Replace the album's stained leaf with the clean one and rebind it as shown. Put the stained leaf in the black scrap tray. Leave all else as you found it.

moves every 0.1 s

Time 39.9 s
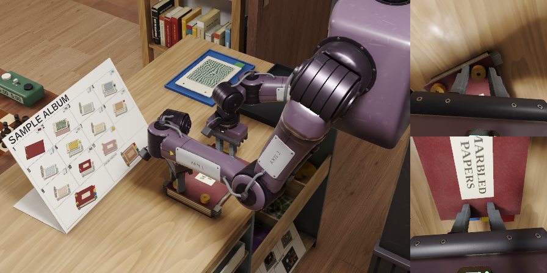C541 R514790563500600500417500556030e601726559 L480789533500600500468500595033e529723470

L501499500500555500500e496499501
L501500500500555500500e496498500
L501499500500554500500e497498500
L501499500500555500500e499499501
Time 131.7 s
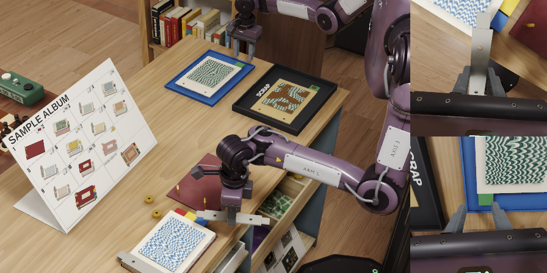C541 R531787690500600499415501553045e594712631 L516779495501600500514500599029e595727471

R491510506501506500500
R498506501501502501500
R500501499
hold
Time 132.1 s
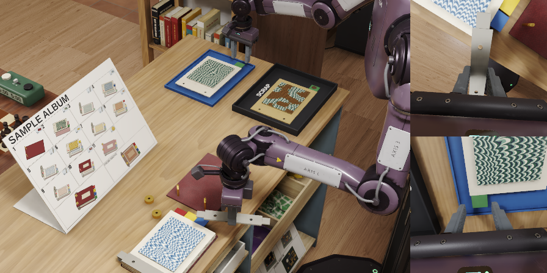C541 R530790692500600500417500556045e591709634 L516778495500600500514500599029e595727470

hold
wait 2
R501498498
R501497498
hold
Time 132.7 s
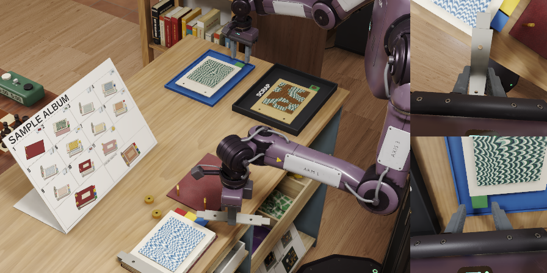C541 R529790691500600500417500556045e592709634 L516778495501600500514500599029e595727470

hold
hold
R500506500
R500512501500499500500
R501513500
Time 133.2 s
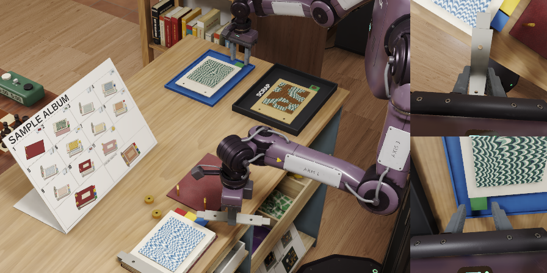C541 R529793692500600500417500555045e590708635 L516778495501600500514500599029e595727470

R501511500
R501506499
hold
hold
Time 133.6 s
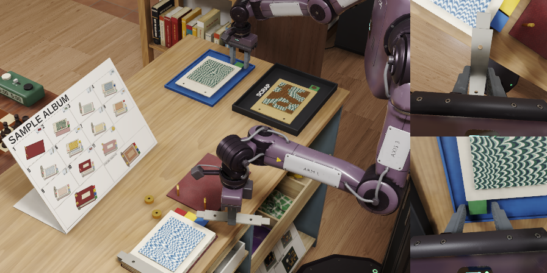C541 R529797692500600500417500555045e588706636 L516778495501600500514500599029e595727470

R502498498500500500460
R502498498500500500460
R501498498500500500460
hold
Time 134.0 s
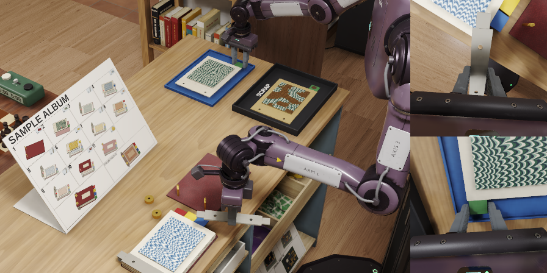C541 R529796692500600500417500555034e589706636 L516778495501600500514500599029e595727470

R501498498500500500466
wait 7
R502498499
hold
hold
hold
